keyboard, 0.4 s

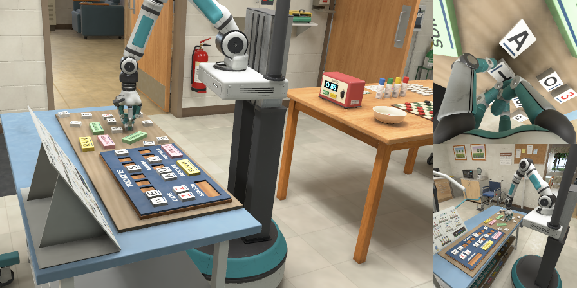R -322 653 1800, 0 100 0, -26 0 97, 35, tips 0 -37 146, -20 7 93, 11 17 148, -11 17 148, 13 4 122. Base. Camera 684, 3 37 93, 100 -7 0

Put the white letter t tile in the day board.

> d4 r24 s10 q3 x15
